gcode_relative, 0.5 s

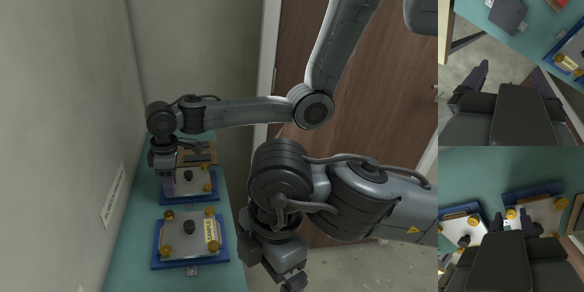R 434 -406 60, 0 0 -100, -40 -92 0, 38. L 390 -41 129, 0 0 -100, 0 -100 0, 94. Base. Camera 557 123 517, -40 -75 -53, -88 47 -1

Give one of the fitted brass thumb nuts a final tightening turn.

T1 G91 G1 X0.9 Y-0.5 Z-9.3 A0.0 B0.2 C1.3 S0.1
